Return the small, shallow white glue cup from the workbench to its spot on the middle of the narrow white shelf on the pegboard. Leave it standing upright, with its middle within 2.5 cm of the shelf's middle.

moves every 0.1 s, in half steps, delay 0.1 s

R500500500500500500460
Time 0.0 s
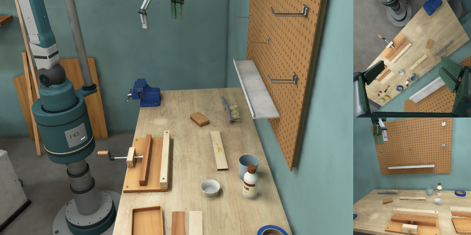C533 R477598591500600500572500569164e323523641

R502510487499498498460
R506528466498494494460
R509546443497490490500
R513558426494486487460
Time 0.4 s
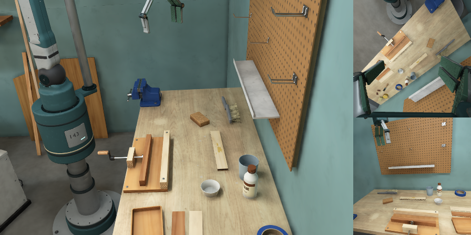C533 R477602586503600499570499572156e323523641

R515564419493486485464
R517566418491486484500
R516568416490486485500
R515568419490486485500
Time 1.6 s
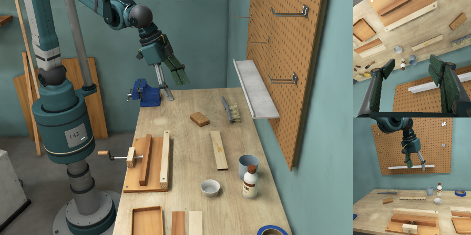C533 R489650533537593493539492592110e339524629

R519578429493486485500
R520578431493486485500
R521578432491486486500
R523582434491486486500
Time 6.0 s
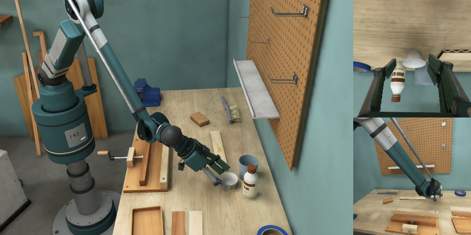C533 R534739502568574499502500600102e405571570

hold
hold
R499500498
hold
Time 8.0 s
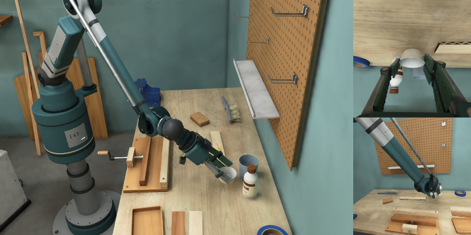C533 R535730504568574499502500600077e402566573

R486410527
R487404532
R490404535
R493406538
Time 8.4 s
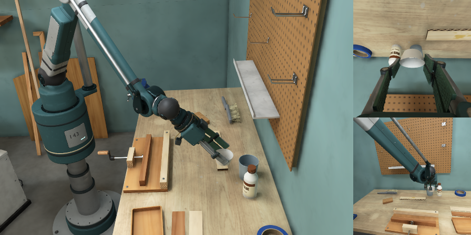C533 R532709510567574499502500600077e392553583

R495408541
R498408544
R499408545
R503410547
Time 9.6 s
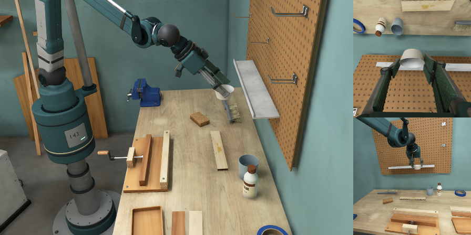C533 R537650543567574499502500600077e361530617

R560448565
R573466561
R579482556
R578500546
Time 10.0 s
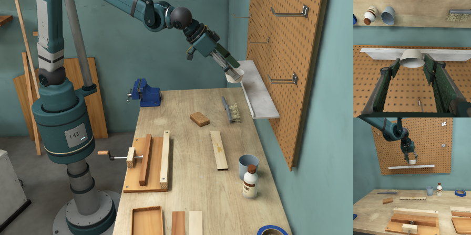C533 R550640557567574499502500600077e362529622

R569512536
R559518523
R548520517
R536518512
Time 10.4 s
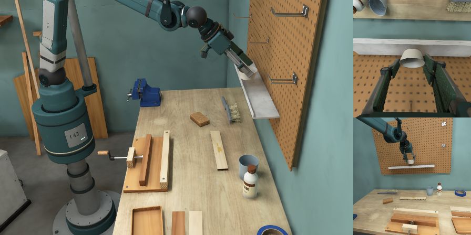C533 R564643564568574499502500600077e372533621

R525512508
R511506504
hold
hold
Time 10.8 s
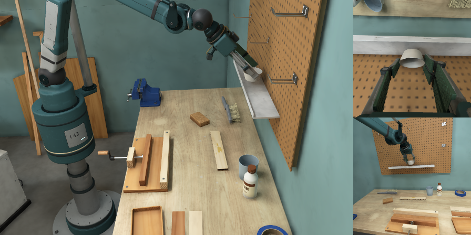C533 R569645565568573499502500600077e377535620

hold
R503504500
R504508502
R506512500
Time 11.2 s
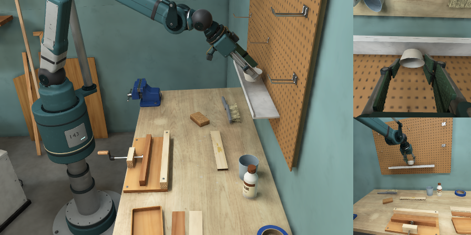C533 R569646565568573499502499600077e377535620

R504510499
R502510499
R502510499
R503510500
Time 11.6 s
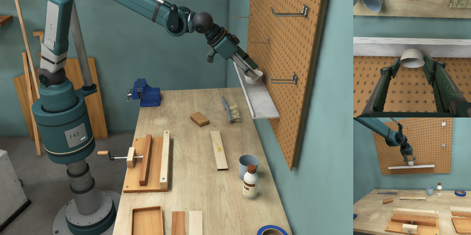C533 R570648565568573499502500600077e379536619

R503512500
R500512500498500501500
R500510500
R498508501
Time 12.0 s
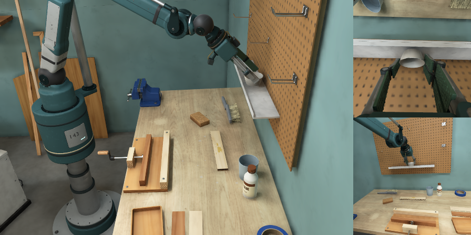C533 R570651565568573499502500600077e380536619

R499508498
R500506500
R500506500
R500504500
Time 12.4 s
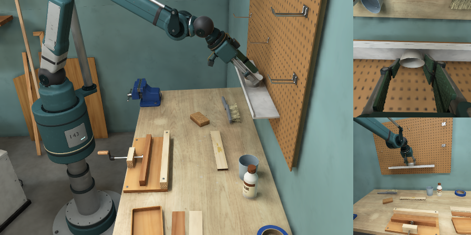C533 R570652565568573499502500600077e380536619

R500506500
R500500500
hold
hold
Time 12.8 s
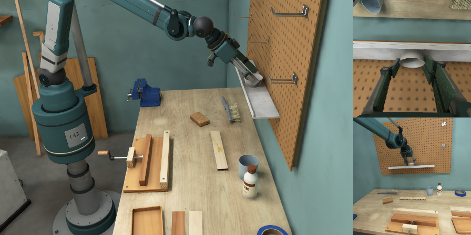C533 R570652565568573499502500600077e380536619

hold
hold
hold
R500500500500500500529
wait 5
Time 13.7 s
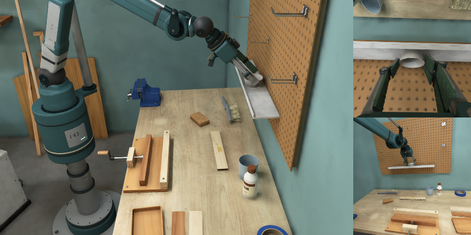C533 R570652565568573499502500600090e380536619

hold
R490492501
R472476500
R446458501
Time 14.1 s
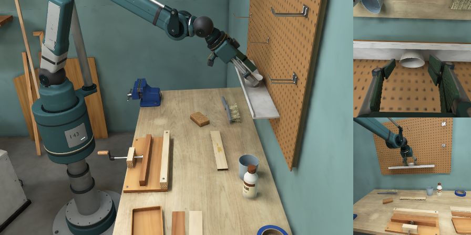C533 R569652565568573499502500600107e380536619

R426446502
R414442504
R410446502
R419456500
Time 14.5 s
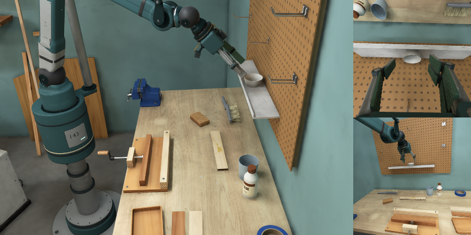C533 R554640566568573499502500600107e364530624

R433466501
R459480501
R483492499
hold
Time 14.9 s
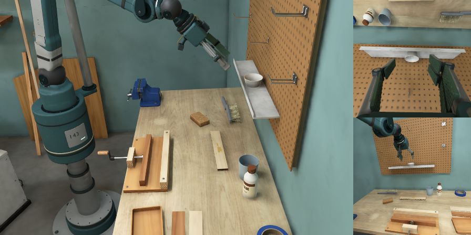C533 R539633566568573499502500600106e349526629

hold
hold
hold
hold
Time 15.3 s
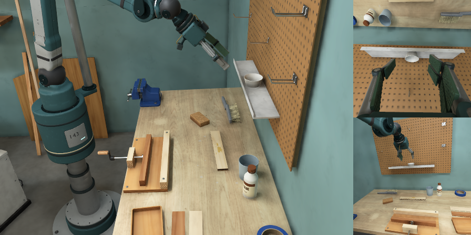C533 R539633566568573499502500600106e349526629

hold
hold
hold
hold
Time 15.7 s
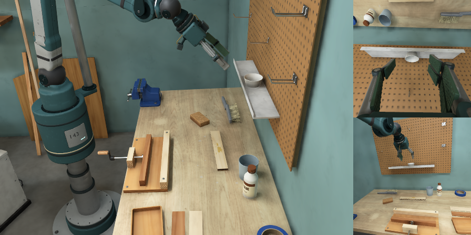C533 R539633566568573499502500600106e349526629

hold
hold
hold
hold
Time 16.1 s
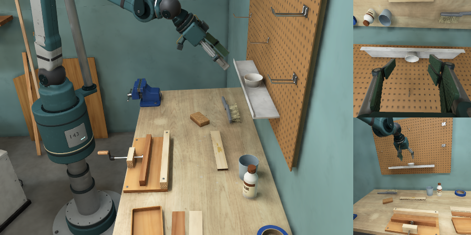C533 R539633566568573499502500600106e349526629

done
